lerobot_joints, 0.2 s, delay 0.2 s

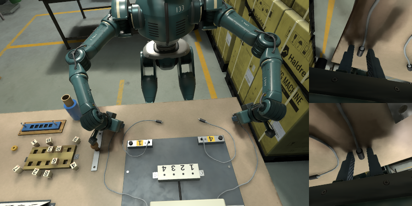R joints 79 36 -90 59 -72 101 48, 490 -253 813, -46 20 -86, -41 -91 0, 27. L joints 79 35 -89 53 -77 105 35, 498 282 818, -48 -15 -86, 27 -96 1, 27. Torso joints 323. Base. Camera 956 -38 1493, -65 -5 -76, 2 100 -9
{"right_j1.pos": 78.6, "right_j2.pos": 35.9, "right_j3.pos": -89.5, "right_j4.pos": 58.9, "right_j5.pos": -72.5, "right_j6.pos": 100.9, "right_j7.pos": 47.8, "right_grip.pos": 24, "left_j1.pos": 78.9, "left_j2.pos": 34.7, "left_j3.pos": -88.6, "left_j4.pos": 53.2, "left_j5.pos": -76.7, "left_j6.pos": 105.2, "left_j7.pos": 35.1, "left_grip.pos": 24, "t1.pos": 323.4, "forward.pos": 0.0, "left.pos": 0.0, "turn_left.pos": 0.0}

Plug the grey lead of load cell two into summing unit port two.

{"right_j1.pos": 78.5, "right_j2.pos": 35.9, "right_j3.pos": -89.6, "right_j4.pos": 58.8, "right_j5.pos": -72.7, "right_j6.pos": 100.4, "right_j7.pos": 48.0, "right_grip.pos": 24, "left_j1.pos": 79.3, "left_j2.pos": 33.4, "left_j3.pos": -88.7, "left_j4.pos": 50.4, "left_j5.pos": -77.0, "left_j6.pos": 105.7, "left_j7.pos": 33.7, "left_grip.pos": 24, "t1.pos": 323.3, "forward.pos": 0.0, "left.pos": -0.2, "turn_left.pos": 0.0}
